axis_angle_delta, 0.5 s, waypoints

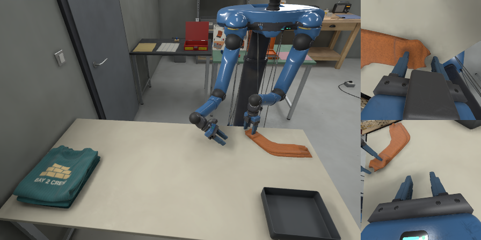R 553 -269 56, 26 81 -53, 95 -30 0, 45. L 402 -84 19, 10 2 -100, -82 -56 -9, 61. Base. Camera 1444 -433 907, -78 -9 -62, -9 100 -3

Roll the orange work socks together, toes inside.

left position: 0.4 0.3 -0.2; gripper: 4.7
base: 0.0 0.0 0.0
